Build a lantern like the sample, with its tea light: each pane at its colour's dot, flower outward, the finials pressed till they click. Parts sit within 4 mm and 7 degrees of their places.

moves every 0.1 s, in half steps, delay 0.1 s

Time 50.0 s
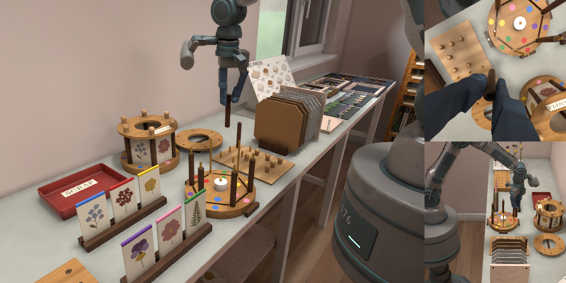C526 R507566454500600500401500484015e574450409

R449494433
R466508454
R486518475
R497512490
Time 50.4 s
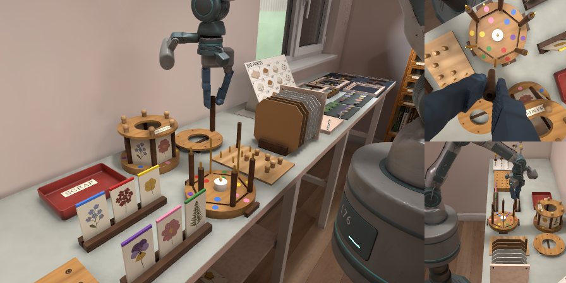C526 R496566439500600500401500484015e569451404

hold
hold
R504508498
R504524498499500502500
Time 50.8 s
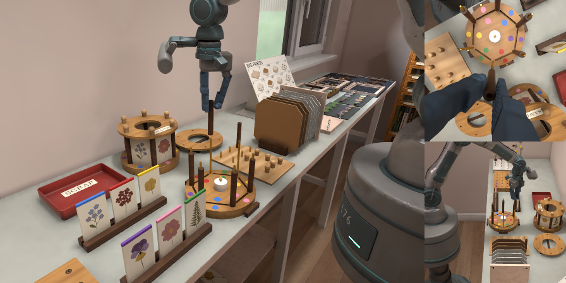C526 R496567439500600500401500484015e569451404

R504544498
R503560500
R503582500
R504598498
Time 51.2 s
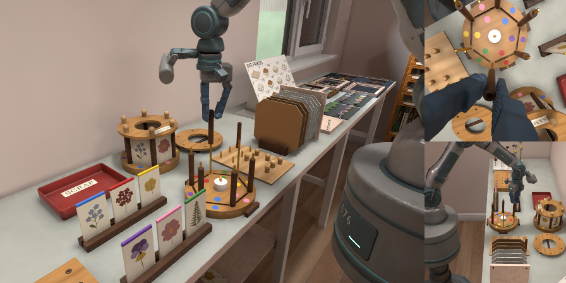C526 R496576439499600499401499484015e565454406

R502594497
R502576497
R504550498
R504530498
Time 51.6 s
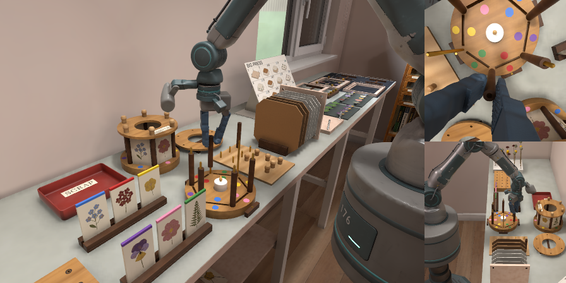C526 R496596439500600499401499484015e556462411

R503512500
R501502498
hold
hold
R501498498500500500512
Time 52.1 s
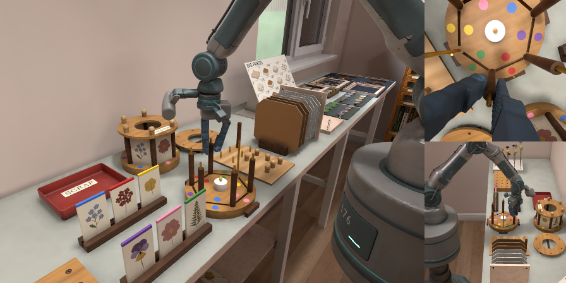C526 R496601439499600499401499484015e554464412

hold
hold
hold
R501484498
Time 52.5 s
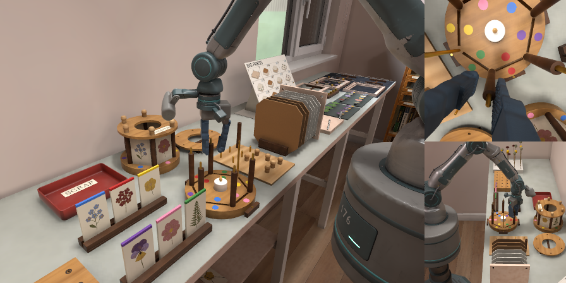C526 R496601439499600499401499484027e554464412

R498462499
R498438499
R501424498
R509426511
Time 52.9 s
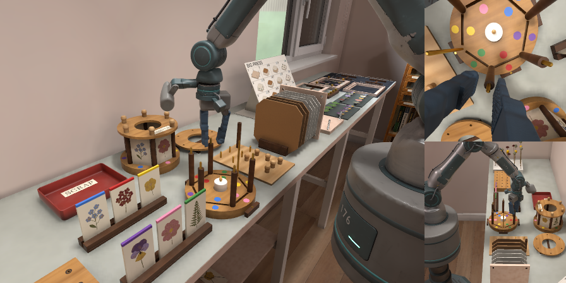C526 R495592439499600499401499484027e557461410

R519440535
R531460563
R540476582
R546490591
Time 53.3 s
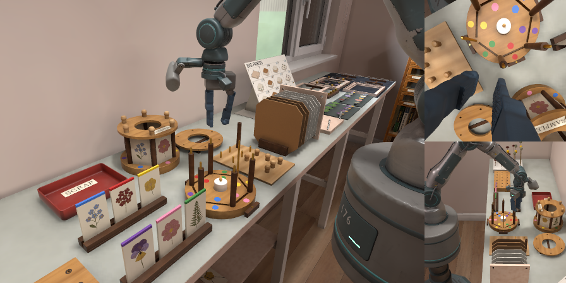C526 R500581449499600499401499484027e564456411

R548498592
R548506592503500500500
R548512592
R546518591
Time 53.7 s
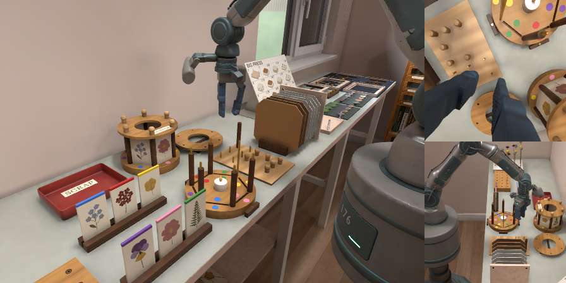C526 R510581469499600499401499484027e568458420

R546522591
R544530584
R541540578503498500500
R530542558
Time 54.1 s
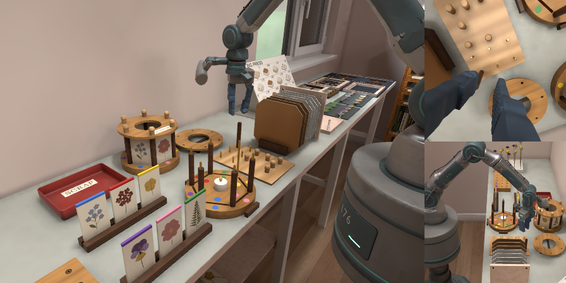C526 R520589491499600499401499484027e570465434

R519536533
R509522511
R504508501
R501500498
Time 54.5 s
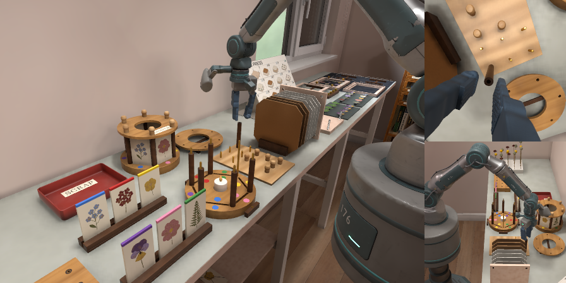C526 R522595496500600500401499483027e569469438

hold
hold
R501512498
R503530500
R504538498
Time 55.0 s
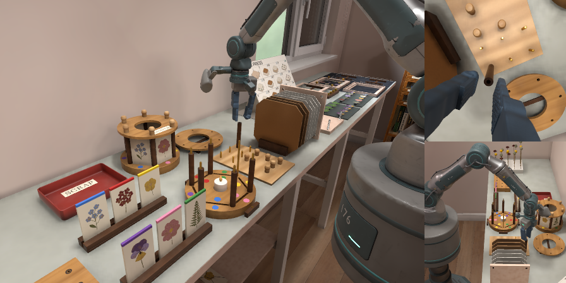C526 R522597496499600500401500483027e568471440

R506534499
R506526499
R506520499
R504510498
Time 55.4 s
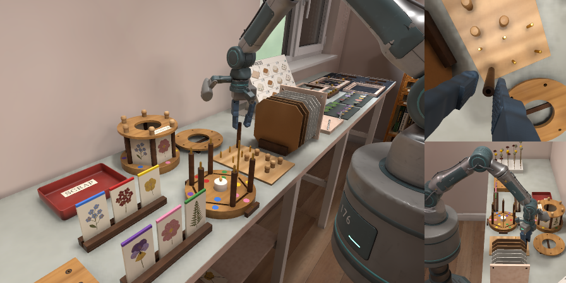C526 R523604496500600500401500483027e567474442

hold
hold
R501496498500500500473
hold
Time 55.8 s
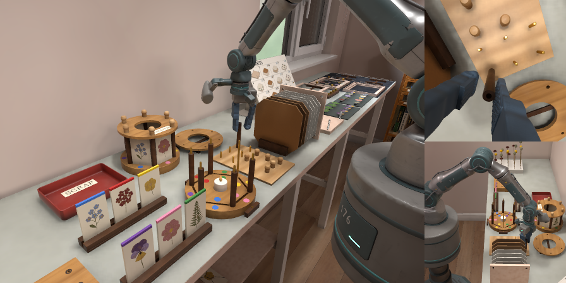C526 R523606496499600500401500483027e567474442

hold
hold
R501494498
R501476498
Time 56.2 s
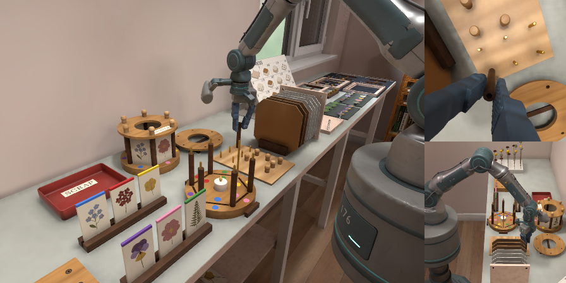C526 R523606496500600500401500483015e567474442

R502452497
R500432493
R500422483
R498422462
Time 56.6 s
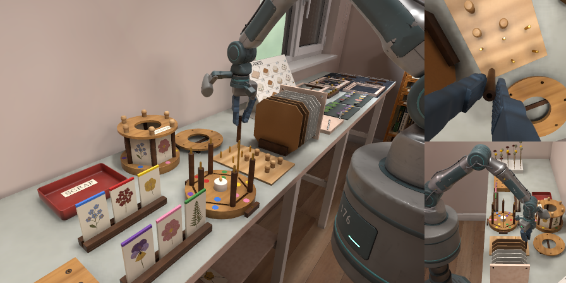C526 R523597495499600500401499483015e569470439

R496424436
R493432419
R492438414
R493444412498500499500
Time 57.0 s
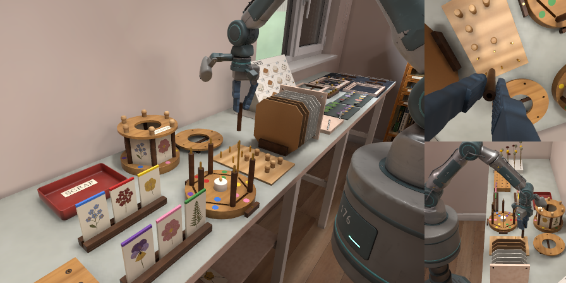C526 R521581484499600501401499483015e574459427

R493448409
R493452405
R493456402
R491462401
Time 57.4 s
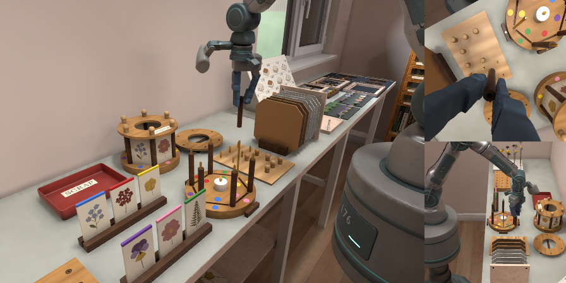C526 R519569462500600501401500483015e580448410

R491468401
R492480407
R494492415
R495508441
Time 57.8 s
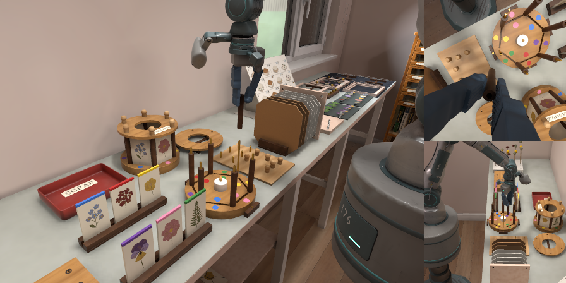C526 R518564444500600501401500483015e583444401

R497518469
R500514490
R502504497
hold
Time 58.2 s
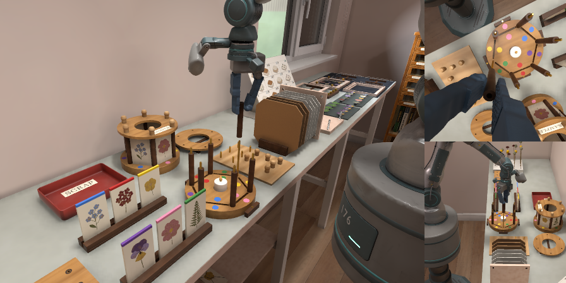C526 R516567436500600500401500483015e583444399

hold
R504508498
R504524498
R503546500502500501500
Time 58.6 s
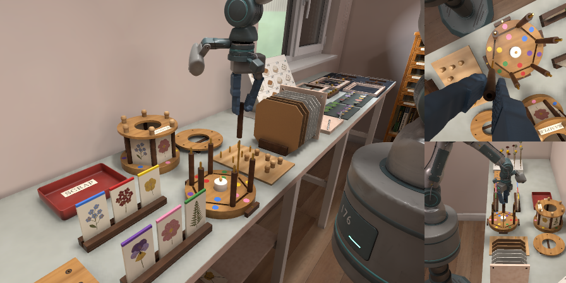C526 R517568435500600500401500483015e583444399

R503566500
R504586498
R504598498
R504590498
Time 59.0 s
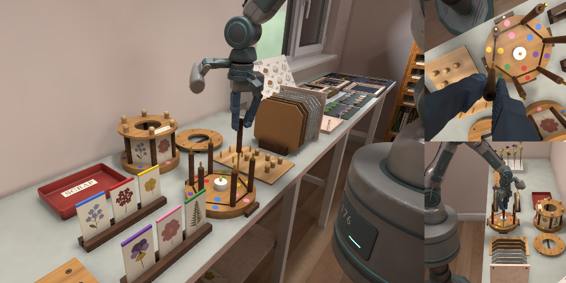C526 R517582436500600500401500483015e575448404

R502570497
R502546497
R504528498
R503512500
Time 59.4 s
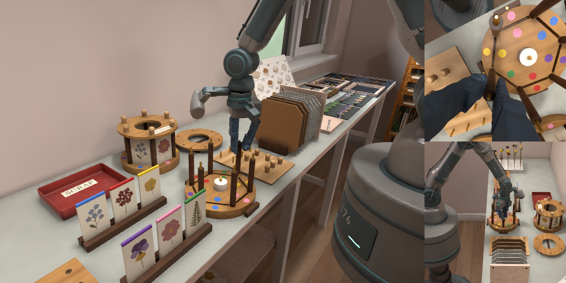C526 R517599436500600500401500483015e565455409

hold
R501498498
hold
R502498497500500500512
hold
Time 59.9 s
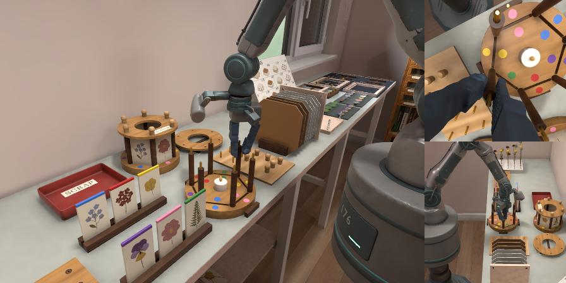C526 R517601436500600501401500483015e564456410

hold
hold
R501492498
R498472499
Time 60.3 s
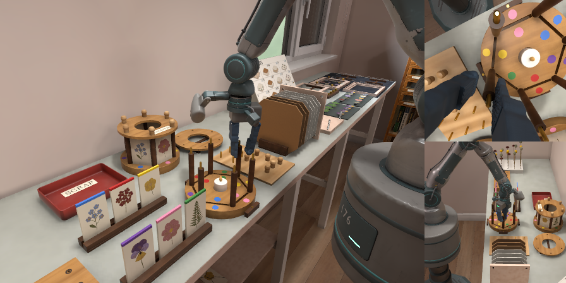C526 R517601435500600501401500483027e564456410

R497450498500500500491
R498432499
R497424493500502500500
R488432472500512500500
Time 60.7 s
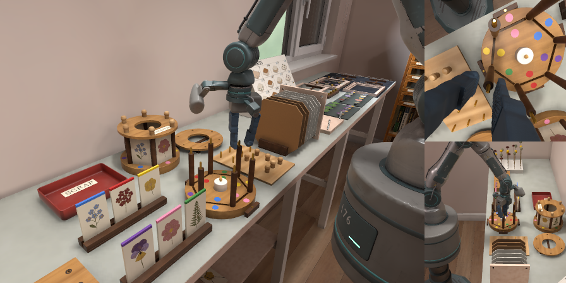C526 R516589435500600501401500484018e571450405

R473448447500524500500
R464466426500532500500
R458482414500538500500
R455492407500540500500
